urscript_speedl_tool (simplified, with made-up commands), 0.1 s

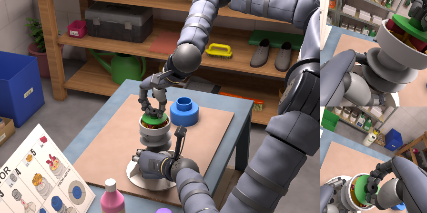R -46 816 1235, -1 100 0, -76 -1 65, 21, tips 13 27 125, 24 62 125, 6 64 125, -10 43 56, -22 42 51. L -45 967 1229, 13 53 84, 99 0 -15, 59, tips 16 -11 124, 24 -85 125, 7 -85 125, -10 -43 56, -22 -42 51. Base. Camera 1040, -2 54 84, 100 4 0

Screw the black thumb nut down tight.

right: speedl(in_tool([0.003, 0.005, -0.005, -0.02, -0.07, -1.13]), a=5)
right: rq_move(188)
right: set_thumb([0.007, -0.011, 0.002])
right: set_index([0.000, 0.016, 0.000])
right: set_middle([0.003, 0.023, 0.001])
right: set_ring([0.000, 0.000, 0.000])
right: set_little([0.000, 0.000, 0.000])
left: speedl(in_tool([0.000, 0.000, 0.000, 0.00, 0.00, 0.00]), a=5)
left: rq_move(138)
left: set_thumb([0.000, 0.000, 0.000])
left: set_index([0.000, 0.000, 0.000])
left: set_middle([0.000, 0.000, 0.000])
left: set_ring([0.000, 0.000, 0.000])
left: set_little([0.000, 0.000, 0.000])
set_base([0.000, 0.000, 0.00])
